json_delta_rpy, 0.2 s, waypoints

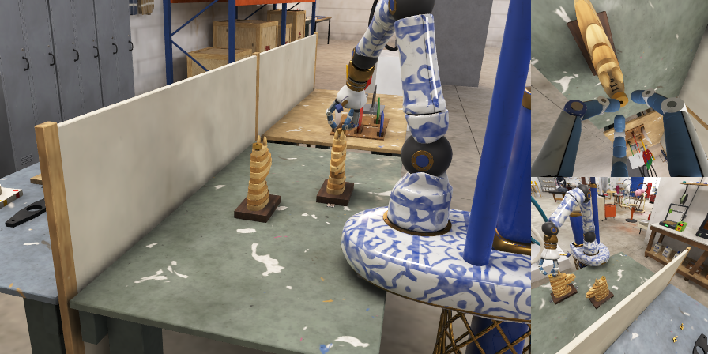R 304 -394 236, 22 -34 -91, 66 -64 40, 27, tips 0 -8 139, 24 14 146, -25 14 147. Base. Camera 113 1154 627, 26 -90 -35, -96 -28 3

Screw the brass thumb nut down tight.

{"arm": {"position": {"x": 0.6, "y": -3.4, "z": 24.9}, "rotation": {"roll": 6.8, "pitch": 3.8, "yaw": 41.3}, "grip": 0.32, "thumb": {"thumb_x": 0.0, "thumb_y": -21.8, "thumb_z": 6.9}, "index": {"index_x": 2.7, "index_y": 1.5, "index_z": -0.3}, "middle": {"middle_x": -3.1, "middle_y": 1.2, "middle_z": -0.1}}, "base": {"forward": 0.9, "left": 0.1, "turn_left": 0.0}}
